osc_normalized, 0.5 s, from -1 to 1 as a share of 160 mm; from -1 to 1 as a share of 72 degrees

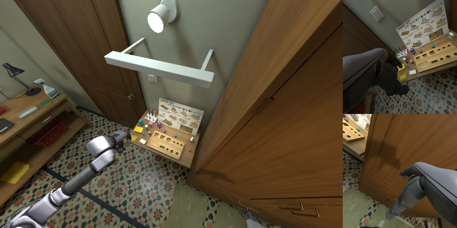R 270 -329 261, 0 0 -100, 100 0 0, 96, tips 15 -12 123, 26 105 124, 5 106 125, -16 106 122, -40 102 103. L 389 397 363, -1 -2 -100, -98 -21 1, 51, tips 15 -14 124, 23 -80 126, 5 -79 125, -11 -40 66, -27 -37 60. Base. Head 22 53. Camera 229 29 1043, 56 23 -79, 38 -92 0

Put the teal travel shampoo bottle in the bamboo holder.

[0.000, 0.000, 0.000, 0.000, 0.000, 0.000, -1.00, 0.000, 0.000, 0.000, 0.000, 0.000, 0.000, 0.000, 0.000, 0.000, 0.000, 0.000, 0.000, 0.000, 0.000, 0.000, 0.171, 0.126, 0.379, 0.012, -0.011, 0.098, 0.03, 0.000, -0.010, 0.000, -0.002, -0.001, 0.000, 0.000, 0.002, 0.000, -0.001, 0.002, 0.000, -0.002, 0.000, -0.006, 0.000, 0.000, 0.000, 0.000, 0.000]
